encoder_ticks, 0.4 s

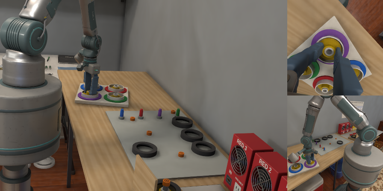R joints -49 43 118 3 17 23, 335 375 45, 0 0 -100, -40 92 0, 34. Torso joints 269. Base. Camera 40 -1373 676, 30 89 -33, 95 -28 11
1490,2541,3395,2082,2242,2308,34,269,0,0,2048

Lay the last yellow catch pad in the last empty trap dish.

1486,2542,3393,2075,2244,2320,49,269,0,0,2048
